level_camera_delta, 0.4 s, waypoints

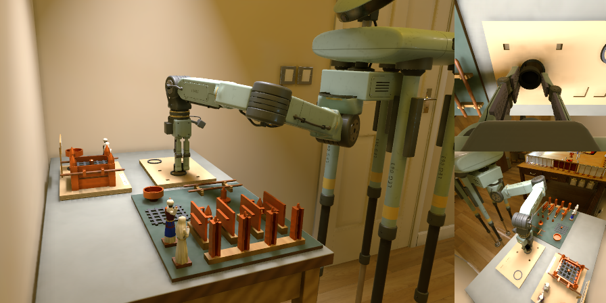R -143 329 1107, 1 100 0, -41 0 91, 40. Base. Camera 383, 1 25 97, 100 -3 0

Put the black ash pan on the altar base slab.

R496503503500500501490
